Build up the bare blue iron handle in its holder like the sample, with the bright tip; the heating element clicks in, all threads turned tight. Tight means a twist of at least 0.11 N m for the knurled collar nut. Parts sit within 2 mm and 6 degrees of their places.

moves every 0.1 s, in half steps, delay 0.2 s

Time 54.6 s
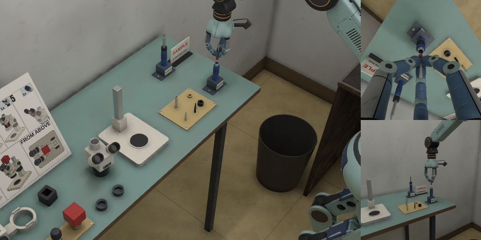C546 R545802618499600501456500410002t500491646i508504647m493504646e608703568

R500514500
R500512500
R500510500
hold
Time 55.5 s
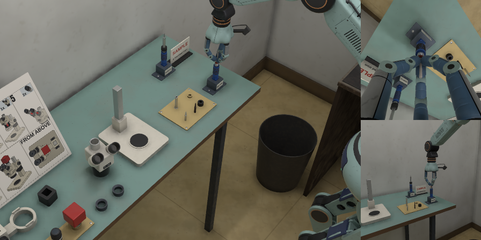C546 R545808618499600501456500410002t500491646i508504647m493504646e607706569

R500508500t500509495
R500510500t500509495i488492492
R500512500t500511494i487491491m512493492
R500516500t500512494i485490490m513492491
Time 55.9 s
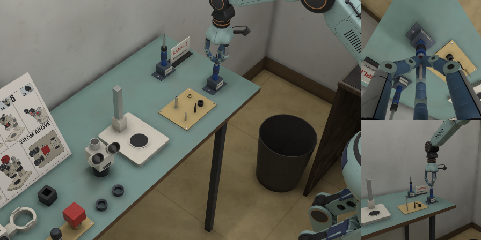C546 R545809618499600501456500410001t500491646i507504646m493504646e607706570

R500518500m514492491
R500520500
R500520500
R500520500i484491490m514492491
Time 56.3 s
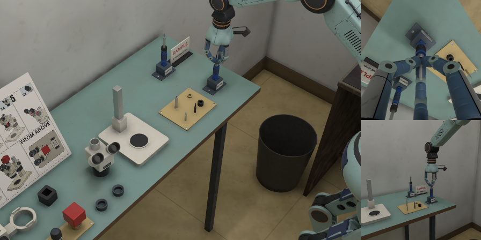C546 R545810618499600501456500410000t500492646i507504646m493504645e607706570

hold
hold
hold
R500508500
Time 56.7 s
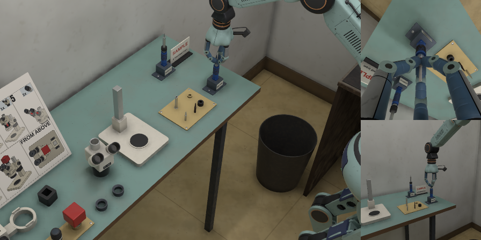C546 R545810618499600501456501410000t500491646i507504646m494504645e606707570

R500500500t500509496i488493493m511494494
R500500500t500503498i496497498m504498498
Rt500499500i501500500m499500500
Rt500497500i503501500m497501500
Rt500495500i504503500m496502500
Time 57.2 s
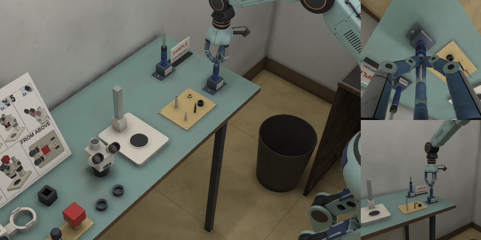C546 R545810618499600501456500410001t500491646i507505646m493504645e607706570

Rt500491500i509505500m491505501
hold
Rt500496500i505503500
Rt500499500
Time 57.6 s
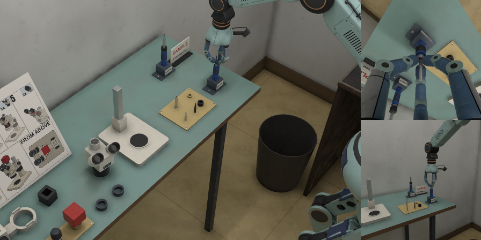C546 R545810618499600501456500410011t500485646i511507646m489506646e607706570

hold
hold
hold
R500484500
R500466500
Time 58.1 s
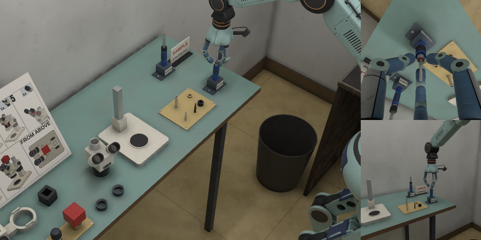C546 R545810618499600501456500410022t500481646i516510646m483509647e607706570

R500448500500496500500
R501440496500492500500
R493450484500490500500
R482474470498488500500
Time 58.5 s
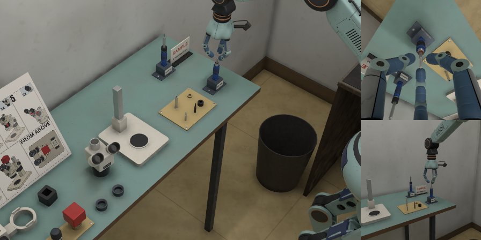C546 R545803618499600501457500410022t500481646i516510646m483509647e608704569

R467498446498486498500
R455518425500486498500
R449532413500484500500
R449540415500484500500
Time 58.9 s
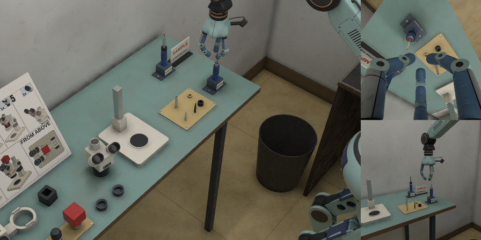C546 R540797609500600500466500406022t500481646i516510646m483509647e608701565

R450548418500484500500
R450554420500484500500
R452558420500484502500
R455564425500486502500
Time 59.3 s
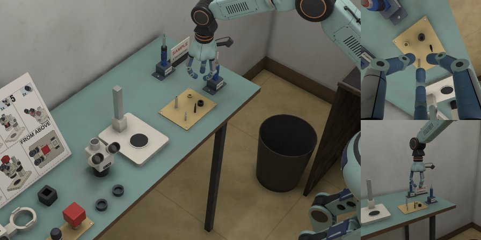C546 R529806590500600501478501402022t500481646i516510646m483509647e601704558

R464560441500488500500
R473556455500488500500
R484544472500488502500
R492530488500490502500
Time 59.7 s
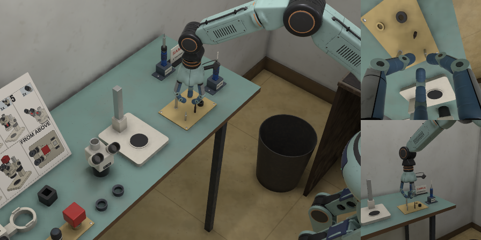C546 R521818577500600501487501401022t500481646i516510646m483509647e593713552

R499514496
hold
hold
hold
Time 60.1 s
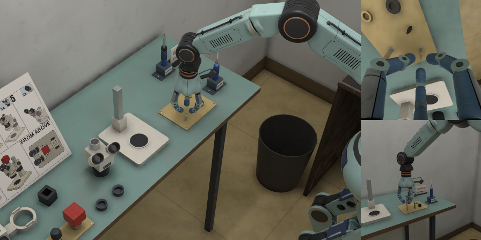C546 R518825573499600501494501400022t500481646i516510646m483509647e590717551

R498506500
R498514500
R498524500
R498532500
R498534500
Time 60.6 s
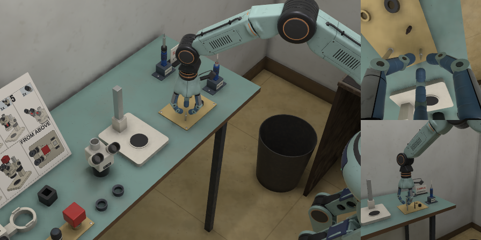C546 R518827573499600501494501400022t500481646i516510646m483509647e589718551

R498530500
R500522500
R500512500
R500506500
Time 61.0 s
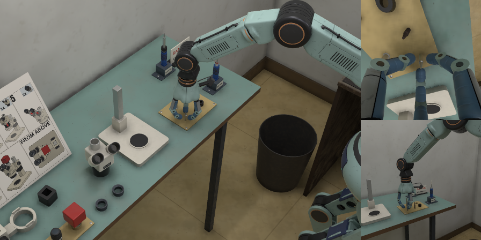C546 R518834573499600501494501400022t500481646i516510646m483509647e587722551

hold
hold
Rt500505500i497498500m504498500
hold
Rt500505500i497498500m504498500
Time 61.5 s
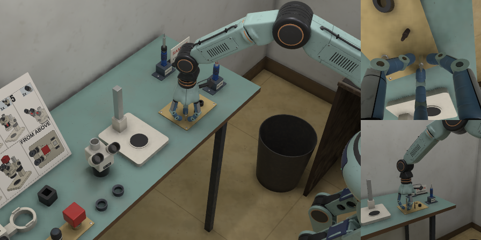C546 R518835573499600501494501400022t500481646i516510646m483509647e587723551

Rt500505500i496497500m505498500
Rt500505500m504498500
Rt500505500i496498500m505497500
Rt500505500i496498500m505497500
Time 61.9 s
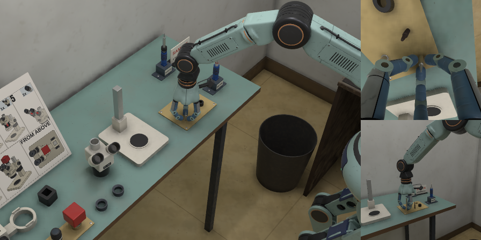C546 R518835573499600501494501400012t500487646i513508646m487507647e587723551

Rt500501500i496498500m505497500
Rt500499500i501500500m505497500
R500500500t500504498i496497497m504498497
Rt500508496i492495495m507496495
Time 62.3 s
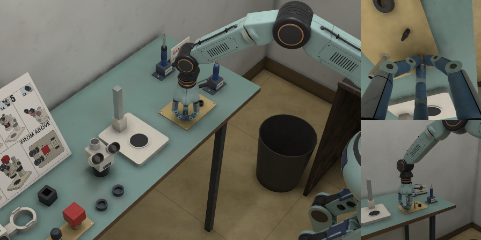C546 R518835573499600501494501400004t500491647i510506647m492505647e587723551

Rt500507497i493496496m504498496
hold
hold
R500484500
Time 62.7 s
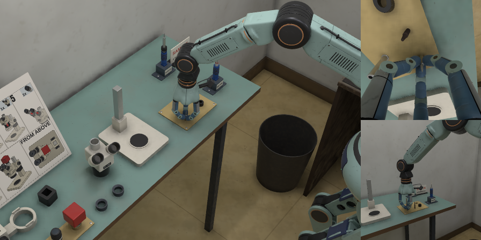C546 R518835573499600501494501400002t500491647i510506647m494504646e587723551

R502466500i494495497
R507438508
R512418519
R523410538i493494496m505497497
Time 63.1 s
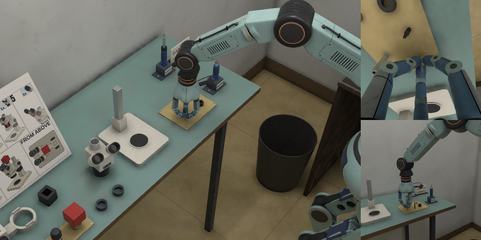C546 R518833573499600501494501400002t500492647i510506646m493504646e588720551

R533418554t500506497m506497497
R543428568i492494495m506496497
R547434576t500507497i491494495
R548442580
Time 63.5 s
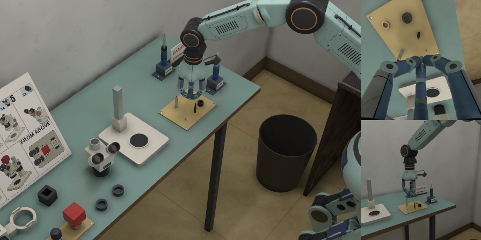C546 R522813580499600501494501400002t500492647i510506647m493504646e595709553

R550450582m507497496
R549458584
R551462585
R547472578500498500500
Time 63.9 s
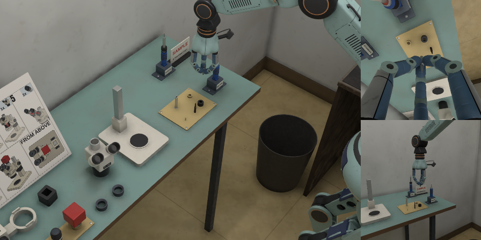C546 R531801595499600501494501400002t500492647i510506647m493504646e604702559

R539482566
R527492545
R515500526
R506504511
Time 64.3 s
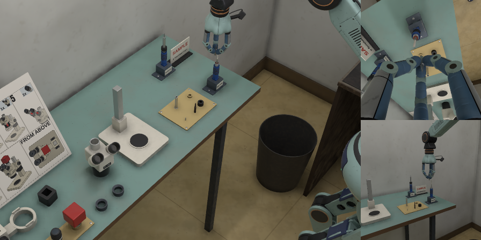C546 R543794614499600501495500400002t500492647i510506647m494504646e609700566

Ri492493495m506497497
R500500500
hold
R500500500
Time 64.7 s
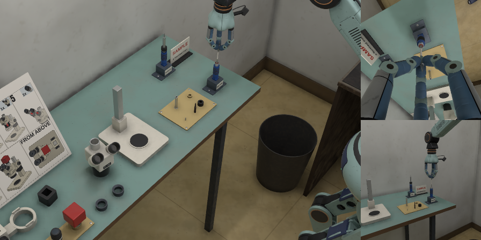C546 R545794618499600501495501400002t500492647i510506647m494504646e610701567

R500504502
R500506502
R500506502
R500506500
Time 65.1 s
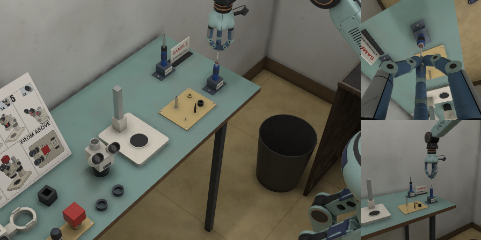C546 R545794618499600501495501400002t500492647i510506647m494504646e610701567

R500506500
R500506500
R500508500
R500508500
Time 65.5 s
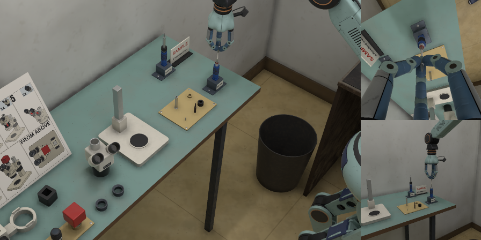C546 R545796618499600501495501400002t500492647i510506647m494504646e610701568

R500510500
R500510500
R500510500
R500510500
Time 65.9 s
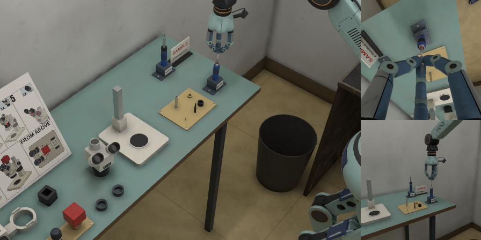C546 R545798618499600501495501400002t500492647i510506647m494504646e609702568

R500512500
R500512500
R500510500
R500508500t501507496m505497497
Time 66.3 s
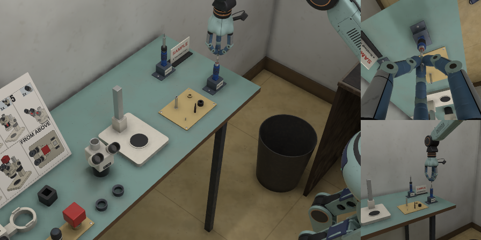C546 R545800618499600501495501400002t500492647i510506647m494504646e609703568

hold
hold
hold
Rt500503499i496496498m503499499
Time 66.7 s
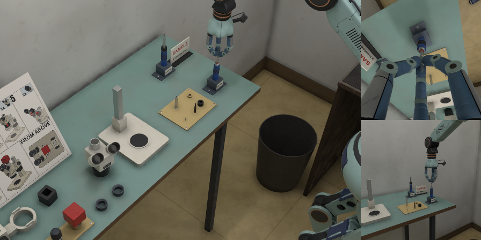C546 R545802618499600501495501400002t500492646i510506647m493504646e608703569

Rt500500501i499500500m501500500
Rt500498500i502501500m498501500
Rt500496500i504502500m496502500
Rt500490499i508504500m491505500
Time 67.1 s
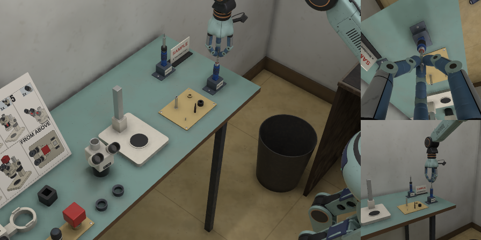C546 R545801618499600501495501400004t500491647i510506647m493504647e609703569

Ri508504500m491505500
Ri503502500m494504500
Rt500498500
hold
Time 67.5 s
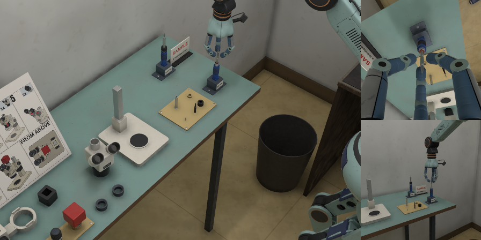C546 R545802618499600501495501400021t500482647i517510647m485509646e609703569

hold
R500488500
R500472500
R498458498
R497454495
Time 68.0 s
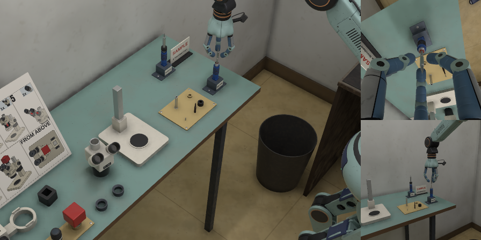C546 R545801618499600501495501400022t500481647i517510647m484510647e609703568

R486466487
R472486476
R453512461
R439530450
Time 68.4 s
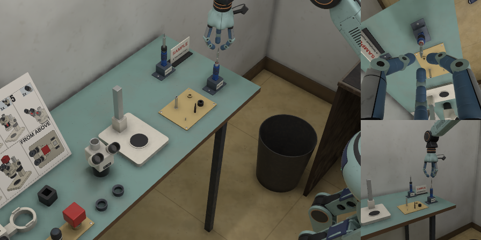C546 R544792617499600501495501400022t500481647i517510647m484510647e610700567

R433544443
R433550443
R436556445
R438560448
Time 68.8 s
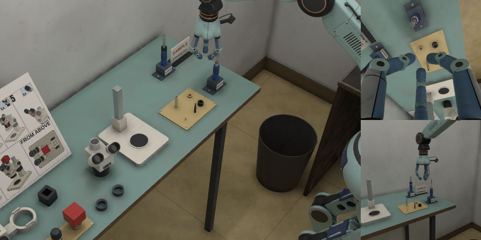C546 R532797607499600501495501400022t500481647i517510647m484510647e603706563

R439562450
R445562453
R455558462
R465552470
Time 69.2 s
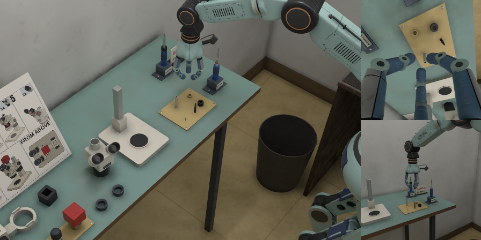C546 R518810595500600501495501400022t500481647i517510647m484510647e593718560

R479538483
R491524494
R498510498
R500504498
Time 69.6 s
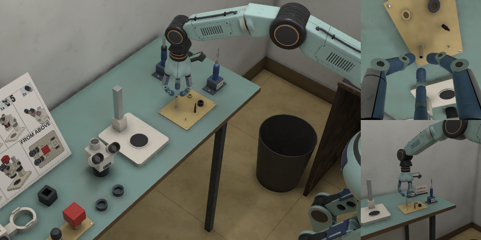C546 R510821588499600501495501400022t500481647i517510647m484510647e587729558

hold
hold
R500508502
R500516502
R500526502
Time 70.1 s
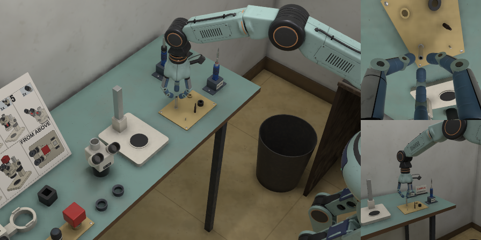C546 R510823588499600501495501400022t500481647i517510647m484510647e586729558

R500530500
R500526500
R500518500
hold
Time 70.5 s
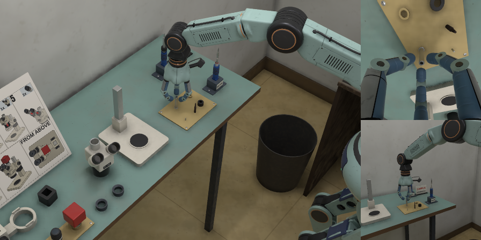C546 R510828588499600501495501400022t500481647i517510647m484510647e586732558

hold
R500500500t500505500i495497500m504497500
hold
Rt500505500m504497500
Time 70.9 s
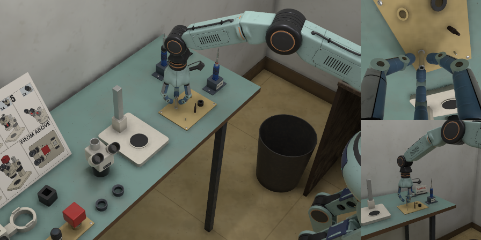C546 R510830588499600501495501400022t500481647i517510647m484510647e585734558

Rt500505500i495497500m504497500
Rt500505500i495497500m504497500
Rt500505500i495497500m505497500
Rt500501500i499499499m503499500
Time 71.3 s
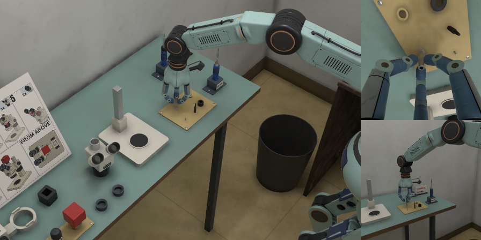C546 R510830588499600501495501400011t500487647i512507647m488507647e585734558

Rt500503498i495497497m505498497
Rt500506496i490494494m509495494
Rt500507496
hold
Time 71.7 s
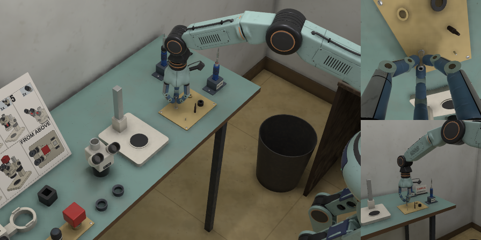C546 R510830588499600501495501400007t500489647i510506648m490506648e585734558

Rm507496496
hold
hold
R500486500
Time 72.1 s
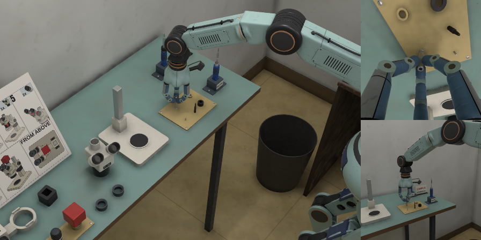C546 R510830588499600501495501400005t500490646i509505647m491505646e585734558

R500466500
R505438503
R512416509
R524406520
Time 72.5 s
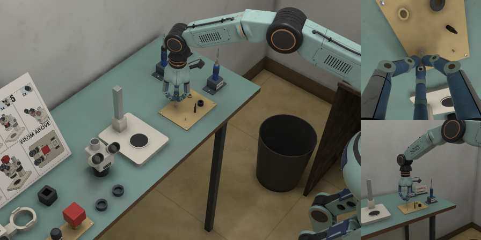C546 R510827588499600501495501400005t500490646i509505647m490505646e586732558

R537408528
R549414539
R557424547
R562432552
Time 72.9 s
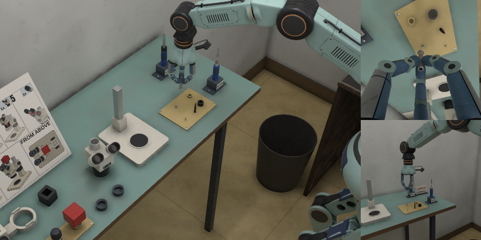C546 R513810591498600501495501400005t500490646i509505647m490505646e592718558

R566440555
R569446558
R571452560
R566464555
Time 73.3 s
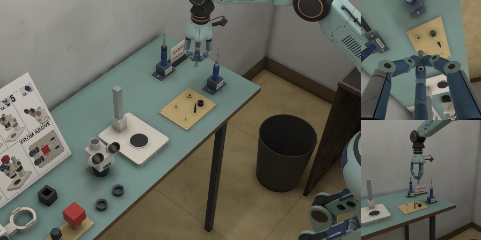C546 R528792604498600501495501400005t500490646i509505647m490505646e602706562

R555476547
R536490530
R521498517
R510502508
